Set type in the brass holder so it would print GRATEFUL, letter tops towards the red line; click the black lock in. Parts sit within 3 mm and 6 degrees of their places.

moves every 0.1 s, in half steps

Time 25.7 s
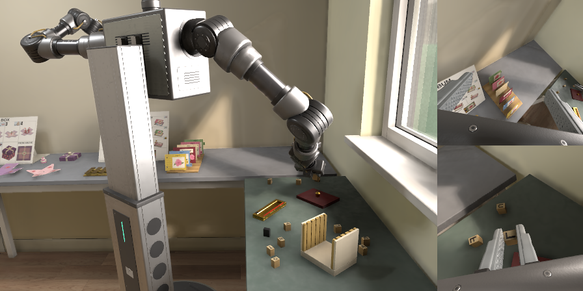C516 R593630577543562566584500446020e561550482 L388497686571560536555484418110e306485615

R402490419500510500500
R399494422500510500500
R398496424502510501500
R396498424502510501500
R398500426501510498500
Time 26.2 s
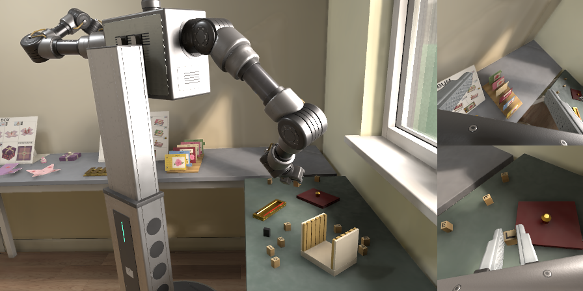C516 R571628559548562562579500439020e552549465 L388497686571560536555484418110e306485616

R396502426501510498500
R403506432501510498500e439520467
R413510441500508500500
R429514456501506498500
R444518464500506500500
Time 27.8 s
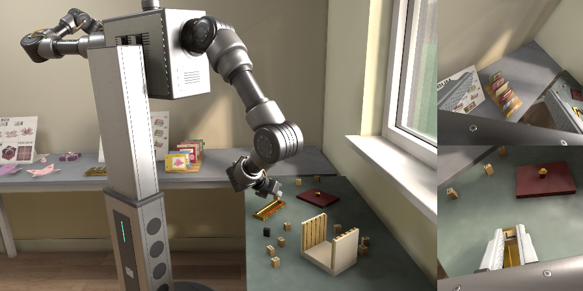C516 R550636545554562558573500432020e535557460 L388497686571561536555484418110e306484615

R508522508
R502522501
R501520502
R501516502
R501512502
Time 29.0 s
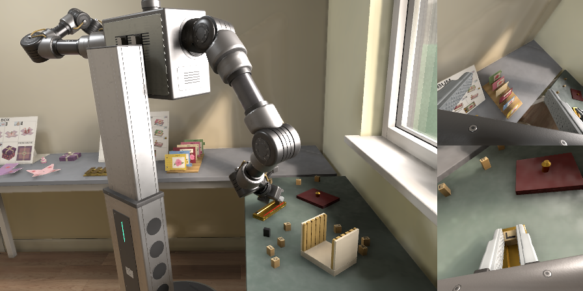C516 R551642547553562558573500432020e534560463 L388497686571560536555484418110e306484615

hold
hold
hold
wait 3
R502484501
R505470504
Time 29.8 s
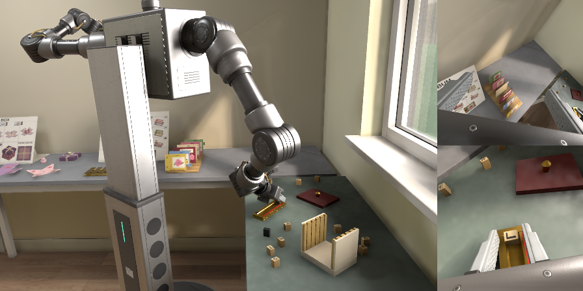C516 R551641547553562558573500432036e534560462 L388497686571560536555484418110e306484615

R521464520500498500500
R543468541499498502500
R567474566497496503500
R582480580496496505500
R588486586495496505500
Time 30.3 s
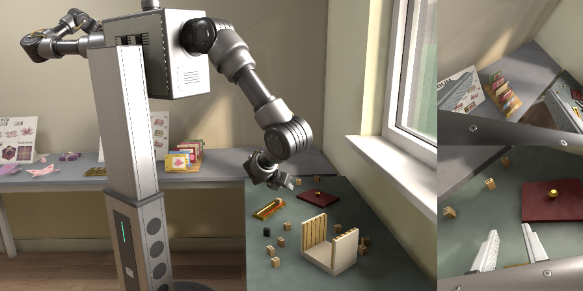C516 R561634557551563558575500434036e544556467 L388497686571560536555484418110e306484615

R589490585495496503500
R588492586495496503500
R586496586496496505500
R590496589496496505500
R586500586495496505500
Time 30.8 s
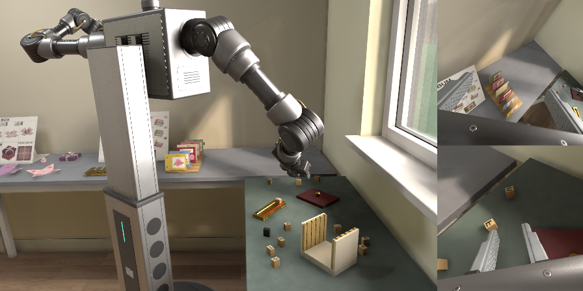C516 R583632579548567557577500436036e556555483 L388497686571560536555484418110e306484615

R582502580495496505500
R574506572497496503500
R559508558497496503500
R544508545
R529508529498498501500
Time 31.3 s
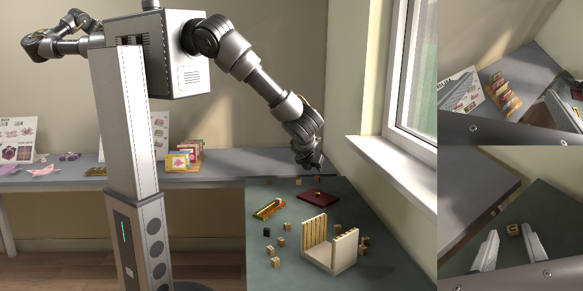C516 R601633597544570556579500438036e561555502 L388497686571561536555484418110e306484615

R516510517
R509506507
hold
hold
hold
R500500500
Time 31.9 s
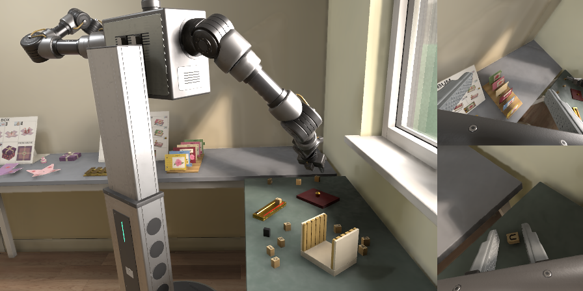C516 R604634601543571556579500439036e561556506 L388497686571560536555484418110e306484615

R499508502
R501520502500502500500
R501530502500504500500
R501534502
R499530502
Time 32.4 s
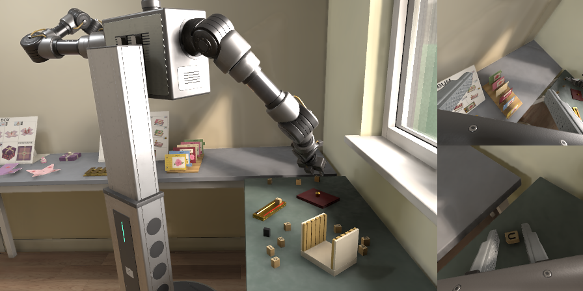C516 R605639601544571555578500438036e559558510 L388497686571560536555484418110e306484615

R500522500
R500514500
R500508500
hold
hold
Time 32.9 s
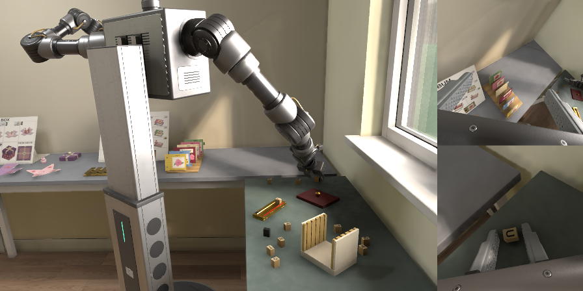C516 R605643601544571555578500437036e557559512 L388497686571560536555484418110e306484615

hold
R500498500500500500464
hold
hold
hold
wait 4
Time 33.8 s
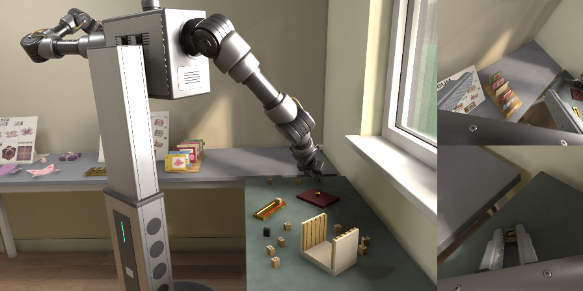C516 R605643601544571555578500437020e557559512 L388497686571560536555484418110e306484615

R499484498
R495468495
R478460475500502500500
R454460454
R430464429500502500500
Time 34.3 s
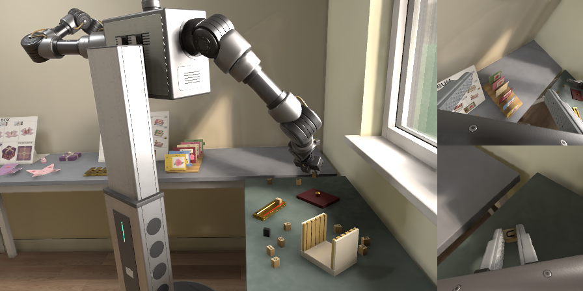C516 R599635595545571555577500437020e559557502 L388497686571561536555484418110e306484615

R414468414500502500500
R404476403
R401480400500504500500
R402486403
R400490402500504500500
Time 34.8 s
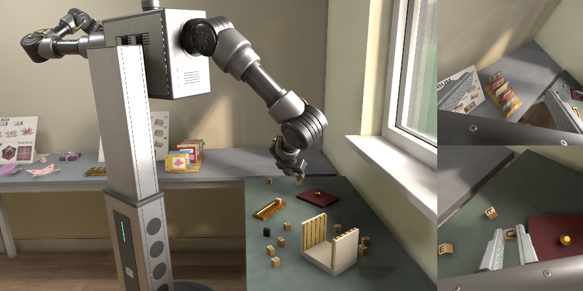C516 R575629571546571553576500435020e556552477 L388497686571560536555484418110e306484615

R400494402
R402498403500504500500
R409504407
R419508416501504498500
R434514432
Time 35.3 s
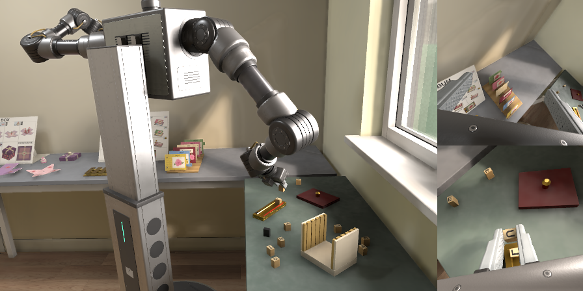C516 R553629548547571552574500433020e545551461 L388497686571560536555484418110e306484615

R446518448
R467520468500502500500
R482518483
R493512494
hold
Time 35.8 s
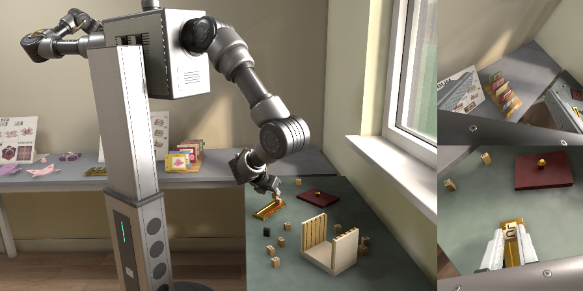C516 R547633542548571552573500432020e538553457 L388497686571560536555484418110e306484615

hold
hold
R503512503
R509524507500498500500
R506528508
R503526505
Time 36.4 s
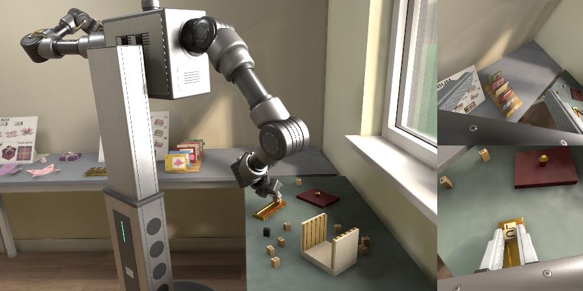C516 R548637543548571552574500433020e538555459 L388497686571560536555484418110e306484615

R501524502
R502520501
R502514501
R501512502
hold
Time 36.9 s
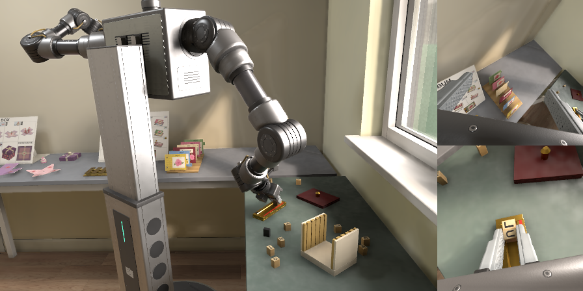C516 R548642544547571552574500433020e537557461 L388497686571560536555484418110e306484615

hold
hold
R500500500500500500516
hold
hold
hold
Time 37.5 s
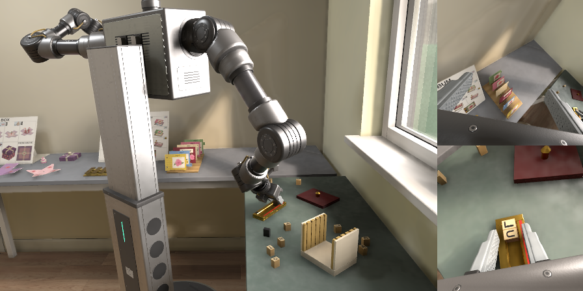C516 R548642544547571552574500433036e537557461 L388497686571560536555484418110e306484615

hold
hold
R500484500
R503470505
R516462523495494503500
R532466548492488508500
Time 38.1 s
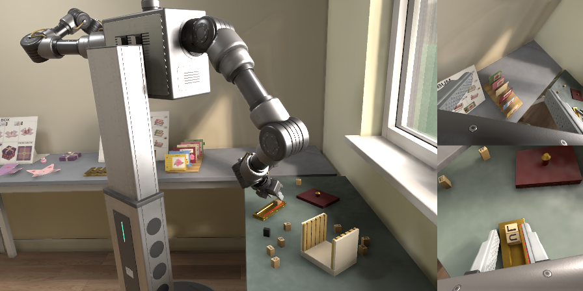C516 R549637546546572552575500434036e540555460 L388497686571560536555484418110e306484615

R552472576486482513500
R563480594484480514500
R569488602479478515500
R569492602477476515500
R569496598477476515500
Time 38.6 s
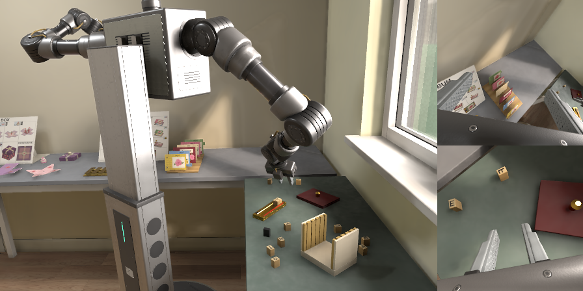C516 R564633568530583547585499448036e559549476 L388497686571561536555484418110e306484615

R567498597477476515500
R564502592478478513500
R556504584480480511500
R544510568483484508500
R533510553486488505500
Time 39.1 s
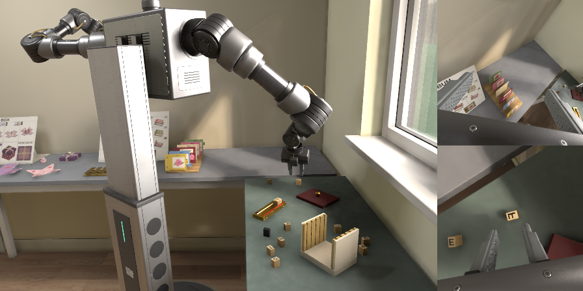C516 R578634590514592536593500464036e568548505 L388497686571561536555484418110e306484615

R522510535491492504500
R512510518495496503500
R504508507498498499500
R501502502
hold
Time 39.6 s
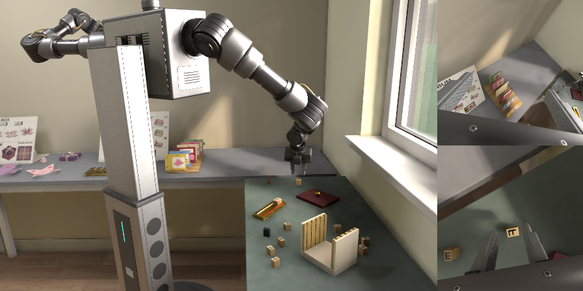C516 R581636596511594532595500468036e568548514 L388497686571560536555484418110e306484615

R501500498500500500500
hold
R500508500
R502520501
R502530501
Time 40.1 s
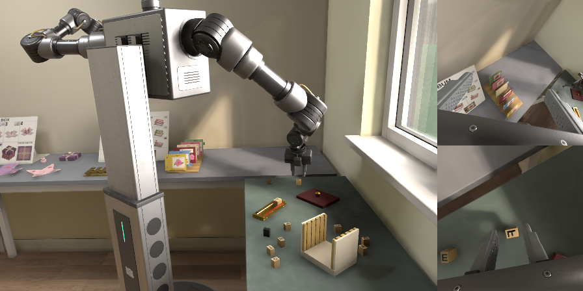C516 R582638596511594532595500468036e567549515 L388497686571560536555484418110e306484615

R502534501500502500500
R500530500
R500524500
R500514500
R498506499
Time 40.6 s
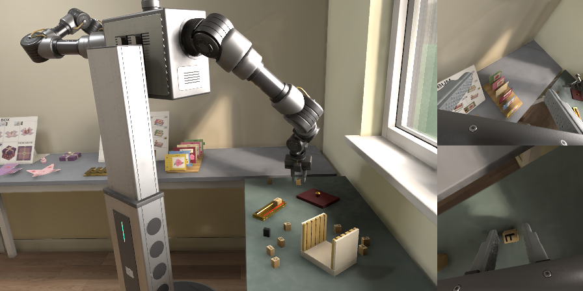C516 R582644596511594532594500467036e565551517 L388497686571560536555484418110e306484615

hold
hold
hold
R500500500500500500464
hold
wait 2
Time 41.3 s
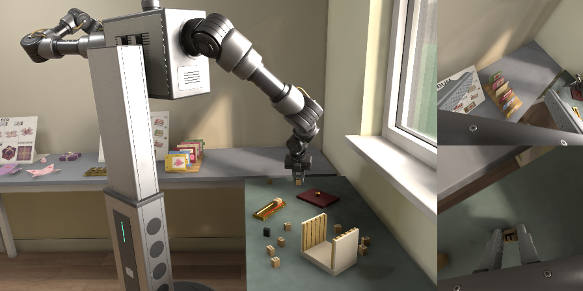C516 R582644596511594532594500467020e565551517 L388497686571560536555484418110e306484615

hold
hold
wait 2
R501484498498502499500
R499470496498506501500
R499466487493520504500
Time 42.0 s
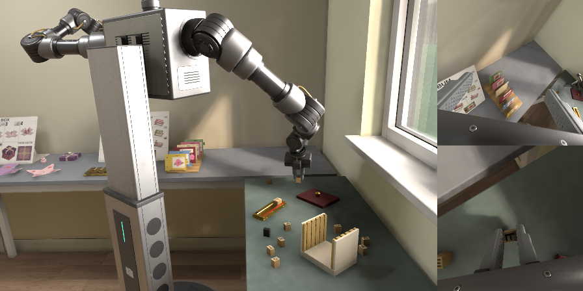C516 R582640595512594531593500464020e566550516 L388497686571560536555484418110e306484615

R494474478488536507500
R490480468483552510500
R486486461482562512500
R486488455484568514500
R484492454486570515500
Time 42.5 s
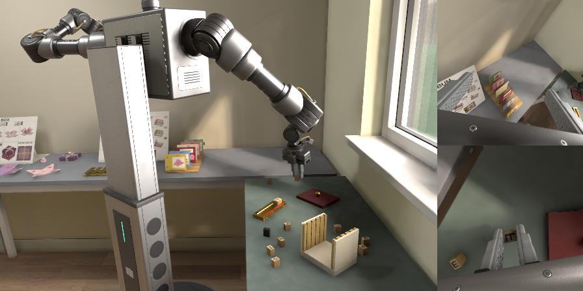C516 R579636586513598512565501424020e565551517 L388497686571560536555484418110e306484615

R484492454488572515500
R482494453490572514500
R480496453494572515500e494506492
R477496454496572514500e507492481
R479494455497572510500e520482474
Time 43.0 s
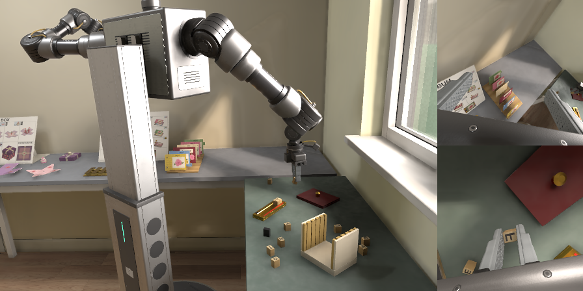C516 R575635576505600501514500401020e563553516 L388497686571560536555484418110e306484615

R475496454500572508500e524478467
R475498454500572506500e523476461
R473496453501574504500e521474460
R473496455501574502500e521472462
R470498457499572502500e520472466
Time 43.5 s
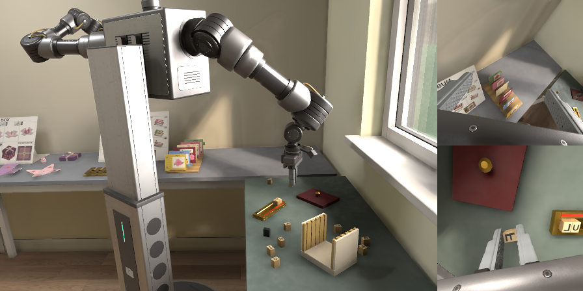C516 R568634563501600500447500415020e569547506 L388497686571560536555484418110e306484615

R468498458498574499500e512480470
R467498460496574499500e507488475
R467498460495572496500e510486486
R467498460493572496500e512484495
R466498464490572497500e512484508
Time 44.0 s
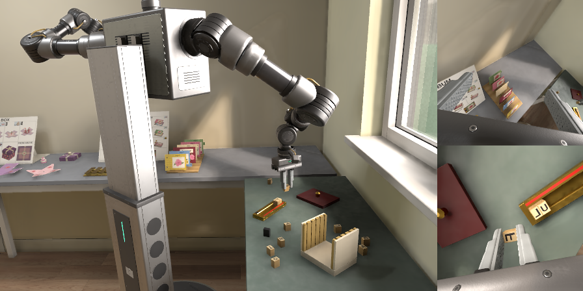C516 R560633554502600496409500458020e572542501 L388497686571560536555484418110e306484615

R466500464488572499500e514482518
R466500466486572498500e517480529
R465500468484572500500e518478534
R463498469481572503500e517478538
R465498470480572505500e515476535
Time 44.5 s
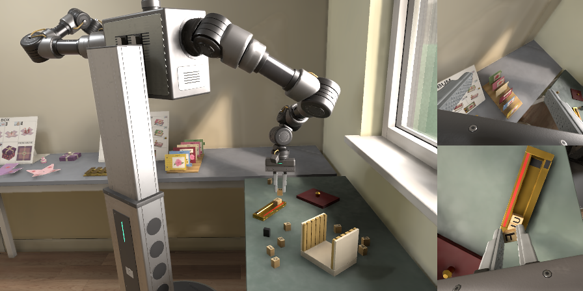C516 R550633544495598482403500525020e576537507 L388497686571560536555484418110e306484615

R468500475479566507500e513480528
R471502477481558507500e508488517
R476504481485548508500e501498502
R481504485490538508500
R488504491492526506500
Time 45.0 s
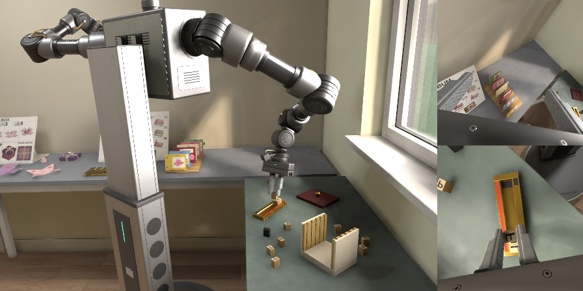C516 R544634539479595475423500564020e577535510 L388497686571560536555484418110e306484615

R493504494495516505500
R496502499
hold
hold
hold
R502512501500502500500
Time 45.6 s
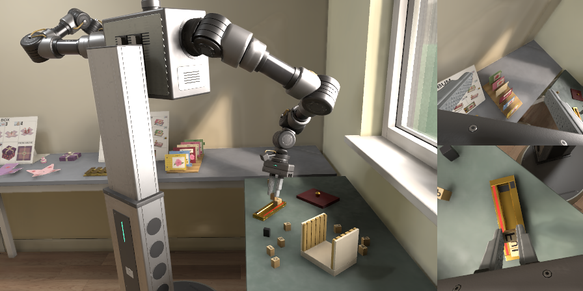C516 R544634539477594474426500567020e577536510 L388497686571560536555484418110e306484615

R503526503
R503530503
R503526503
R501522502
R501520502
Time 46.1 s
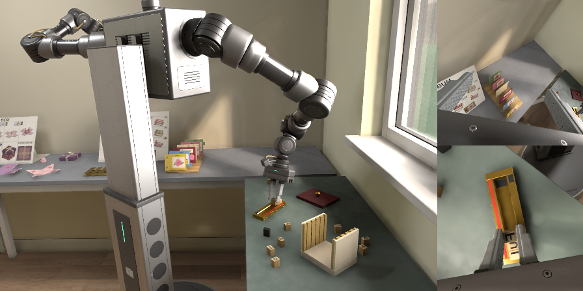C516 R544640539476594474426500568020e575539512 L388497686571560536555484418110e306484615

R501516502
R501512502
R501506502
hold
hold
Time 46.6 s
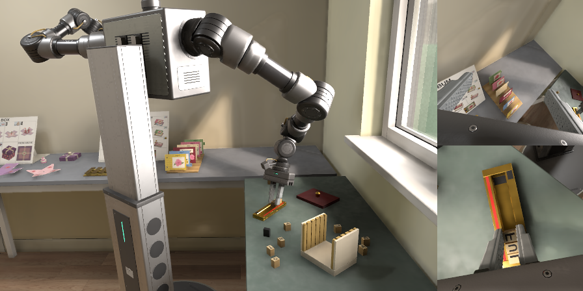C516 R544643540476594474426500568020e574540513 L388497686571560536555484418110e306484615

R502500501502500499516
hold
hold
hold
R500500500
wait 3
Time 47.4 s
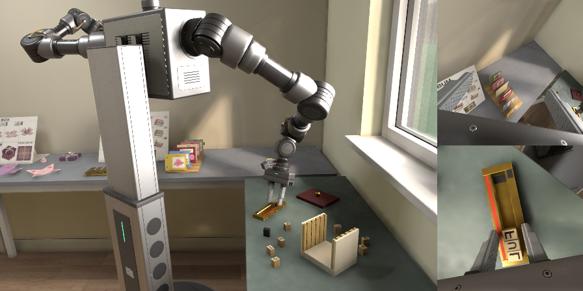C516 R545643540477594475426500568036e574540512 L388497686571560536555484418110e306484615

R500486500
R501472504500496500500
R503464519500484500500
R503468534498468499500e509480558
R502476552499452502500e508470598
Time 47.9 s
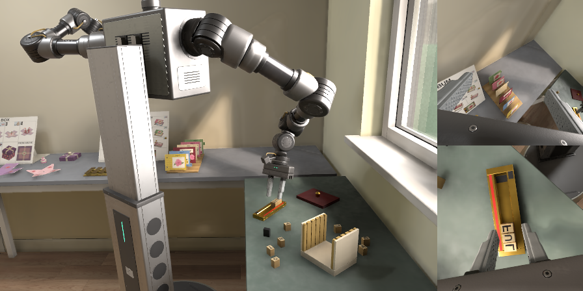C516 R545638542479594474422500562036e576537516 L388497686571560536555484418110e306484615

R505480566500442500500e503464619
R507486572500436500500e492464628
R508488571498436499500e478474616
R508492571498436499500e470482602
R508494571500436500500
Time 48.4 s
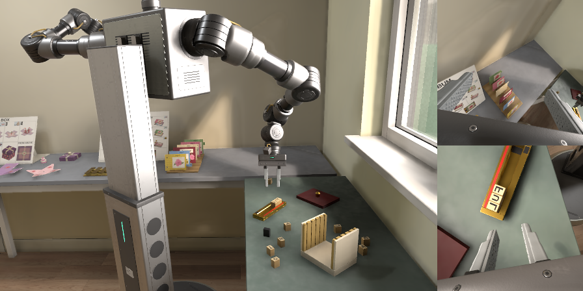C516 R546634561497594465400500510036e572530545 L388497686571561536555484418110e306484615

R507496574500436500500
R507496574500438500500
R506498576500436500500
R507500574501436498500
R506502576502434499500
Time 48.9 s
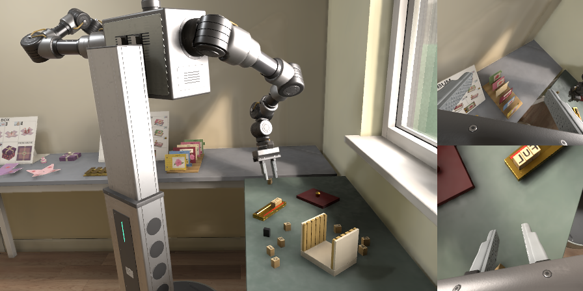C516 R548633580515594469411500455036e562528564 L388497686571561536555484418110e306484615

R507502572502438501500
R506504570500440500500
R505506564500448500500
R502508554500456500500
R503506542502466501500
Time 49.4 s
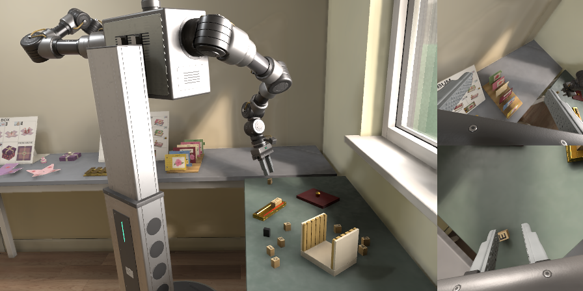C516 R549634595527594479439500420036e553526575 L388497686571560536555484418110e306484615

R501508527502476501500
R504508516500486500500
R500508506500494500500
hold
hold
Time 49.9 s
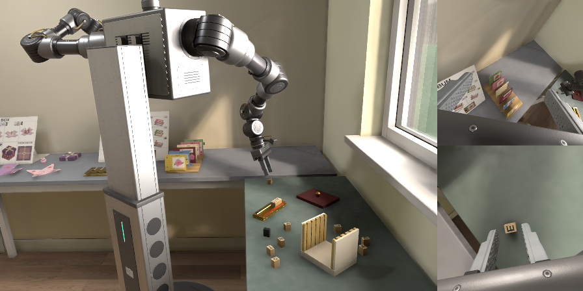C516 R549636601530594484452500412036e550526577 L388497686571560536555484418110e306484615

hold
R500512500
R500524500e491530489
R500534500
R502532499
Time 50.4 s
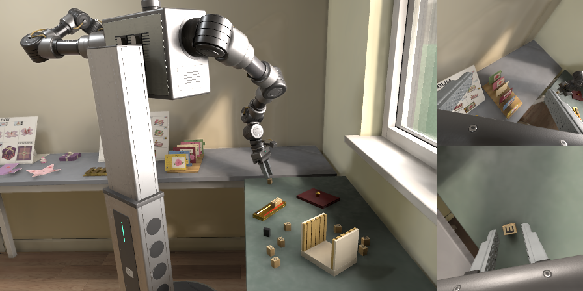C516 R549641601530594483452500412036e548531575 L388497686571560536555484418110e306484615

R500526500
R499520502
hold
hold
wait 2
R501500498500500500464
